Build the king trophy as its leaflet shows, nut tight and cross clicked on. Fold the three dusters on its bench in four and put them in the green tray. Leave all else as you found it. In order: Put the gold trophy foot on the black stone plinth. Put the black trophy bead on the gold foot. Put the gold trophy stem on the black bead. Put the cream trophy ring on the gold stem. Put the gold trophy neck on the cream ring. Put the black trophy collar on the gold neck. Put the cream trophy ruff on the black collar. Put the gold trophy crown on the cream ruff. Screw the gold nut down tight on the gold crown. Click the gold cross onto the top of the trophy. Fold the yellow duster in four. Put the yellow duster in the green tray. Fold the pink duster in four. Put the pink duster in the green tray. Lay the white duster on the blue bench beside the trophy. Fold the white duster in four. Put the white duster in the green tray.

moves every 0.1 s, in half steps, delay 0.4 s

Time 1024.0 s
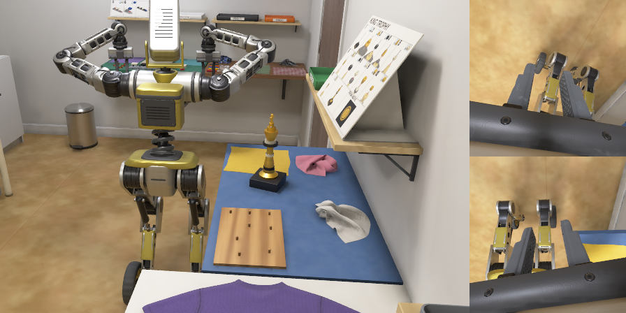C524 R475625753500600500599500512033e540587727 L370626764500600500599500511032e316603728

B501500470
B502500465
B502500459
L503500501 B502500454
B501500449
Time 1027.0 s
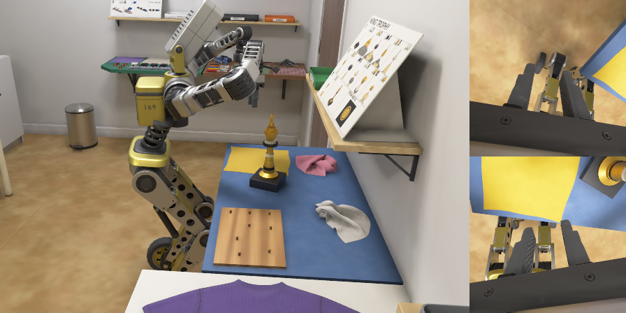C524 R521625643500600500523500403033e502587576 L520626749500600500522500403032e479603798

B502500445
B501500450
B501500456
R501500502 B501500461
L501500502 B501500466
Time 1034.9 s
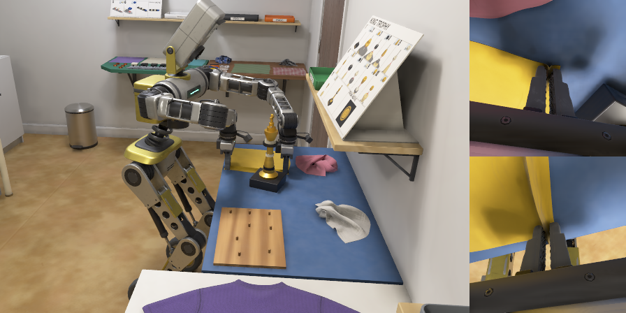C524 R499690640500600500486500401003e487612573 L557690632500600500486500401003e542624702

hold
L500506500
L500506500500500500504
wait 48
R499498503 L499498504
R500490506 L501490508
R501476510 L502476512
R502468512 L502466512
R502466518 L503464516
R502468520 L502468520
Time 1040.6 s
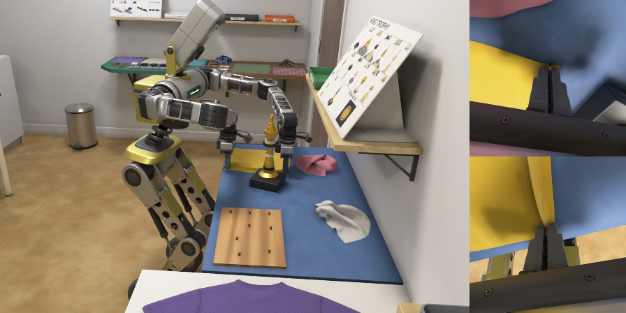C524 R499689641500600500486500401003e487612573 L557689634500600500486500401003e542624703

R504470524498500501500 L504470524
R504474526496500501500 L504474524498500501500
R505476528494500500500 L504476526494500502500
R503478528494500500500 L505478530492500502500
R503482528490500501500 L504480530492500502500
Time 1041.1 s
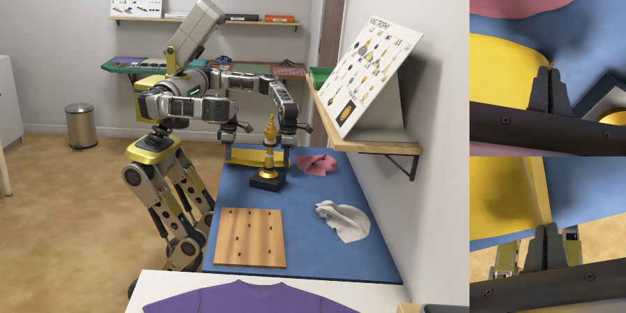C524 R500680646500600500486500401003e489607577 L558680638500600499486499401003e544619709

R504484530488500502500 L504484530490500501500
R504486532488500502500 L504486532486500502500
R504488532488500502500 L504488532486500502500
R505492530488500502500 L505492530488500502500
R504494526490500501500 L504494526490500501500
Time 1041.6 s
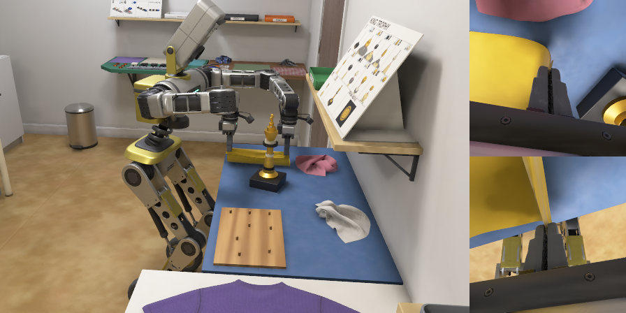C524 R501674655499600490486490401003e495603589 L559674647499600491486491401003e545617721

R502496520492500501500 L502496520492500502500
R502496514494500502500 L502498514494500502500
R502498508
L501500502
hold
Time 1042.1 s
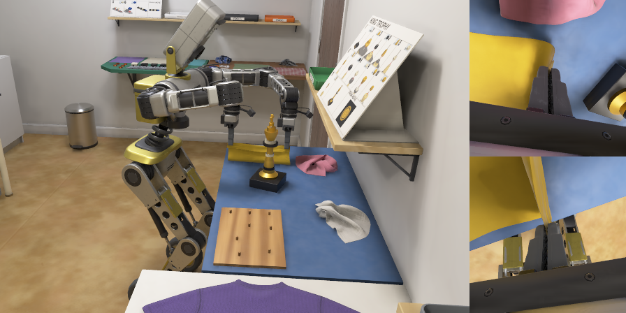C524 R502672662497598481486480403003e499601602 L560672654497598481487481403003e544618734

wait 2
L499500498
R499500498 B500500502
L501500496500502500500 B500500505
R499500498500502500500 L501500496 B500500507
R499500496 L498500492 B500500509
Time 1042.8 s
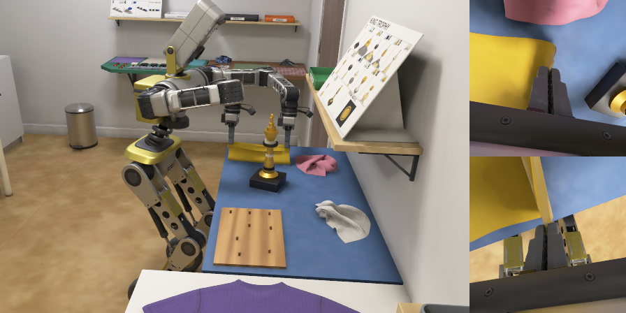C524 R502672662497598480487480403003e500601603 L560672654497598480487480403003e544618735

R498500492500504500500 L496500489500502500500 B500500511
R499500492 L498500486499504498500 B500500513
R499500492500504500500 L498500482500506500500 B500500514
R497500490500504500500 L498500480498506501500 B500500516
R496500487500506500500 L496500476498506501500 B500500517
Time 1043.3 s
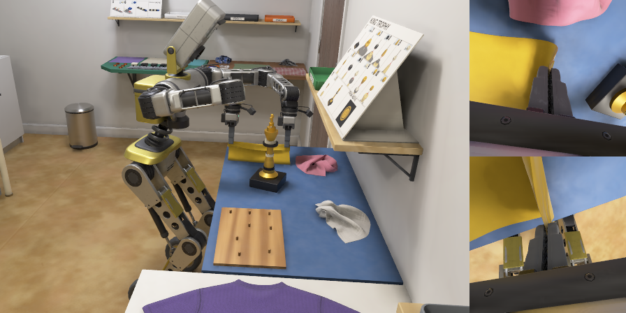C524 R502672663497598480488480403003e502600604 L560672656497598480488480403003e543618737

R498500486498506501500 L496500474500506500500 B500500519
R497500484498506501500 L495500470500506500500 B500500520
R497500484500508500500 L495500470499506498500 B500500521
R496500482500508500500 L493500466499508498500 B500500522
R496502480500508500500 L495500466500508500500 B500500523
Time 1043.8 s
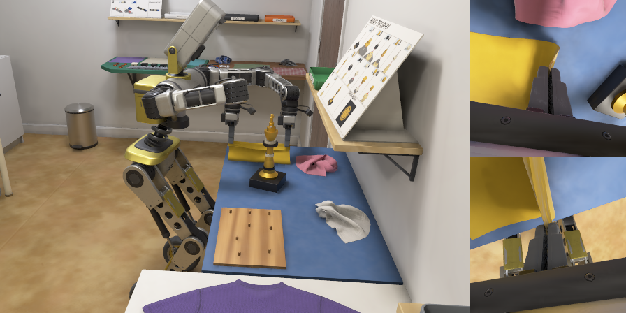C524 R503672664497598480489480403003e505600605 L561672658497598480489480403003e540619738

R496502480500508500500 L495500464500508500500 B500500523
R496500480500510500500 L494500462500508500500 B500500524
R496500480500510500500 L493500460500510500500 B500500524
R496500480500508500500 L493500460500510500500 B500500524
R496500480500508500500 L493500460500508500500 B500500523
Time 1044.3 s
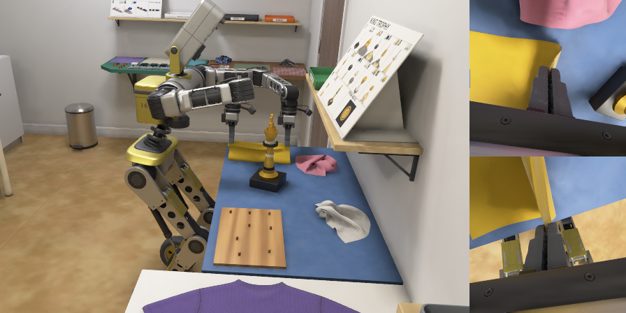C524 R503672665498598480490480403003e510600606 L561672659498598480490480403003e536619738

R496500480500510500500 L494500462498508501500 B500500523
R495500478498510501500 L494500462498510501500 B500500522
R498500480498508501500 L494500462500510500500 B500500521
R496500480500508500500 L494500462499508498500 B500500520
R496500480500508500500 L495500464499508498500 B500500519
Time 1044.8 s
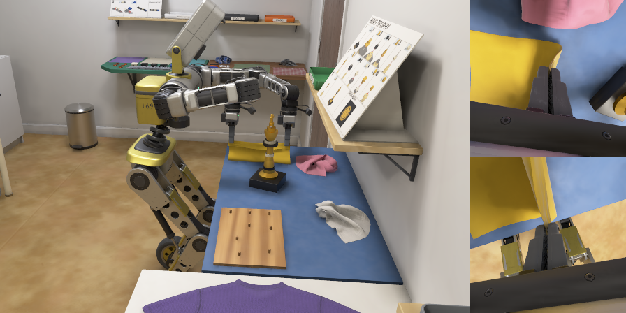C524 R503672665498598480490480403003e516599607 L561672659498598480490480403003e531619736

R496500482500508500500 L495500466500508500500 B500500518
R497500484500508500500 L496500468500508500500 B500500516
R497500484500508500500 L495500472500506500500 B500500515
R497500484500506500500 L496500474500506500500 B500500513
R498500486500506500500 L496500476500506500500 B500500511
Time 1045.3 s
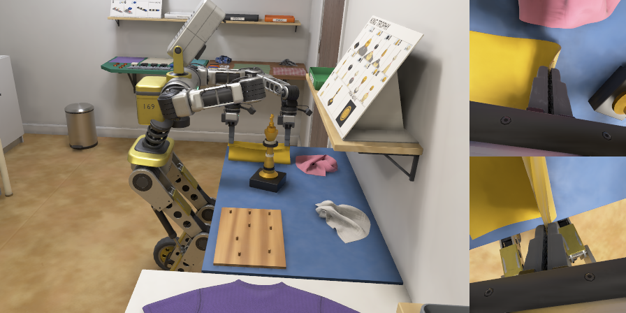C524 R503672664498598480490480403003e520599608 L561672658498598480489480403003e528619733

R498500488500506500500 L497500478500504500500 B500500509
R497500490 L496500480500504500500 B500500507
R498500492498502501500 L497500484500504500500 B500500505
R498500494500504500500 L498500488
R501500496 L499500490500502500500
